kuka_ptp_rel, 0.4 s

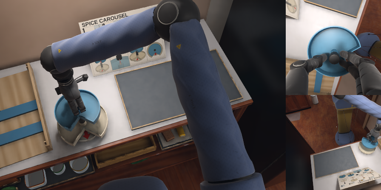R joints 111 -3 -123 91 -56 20 -16, 730 189 224, 0 0 -100, -94 -35 0, 37, tips 0 -31 177, 15 29 178, -15 29 178. Torso joints 842. Base. Camera 74 -7 1339, 50 -7 -86, -15 -99 0

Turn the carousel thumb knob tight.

PTP_REL {A1 4.48, A2 -3.08, A3 -6.65, A4 1.03, A5 9.21, A6 3.76, A7 -41.45}
GRIP(37.3)
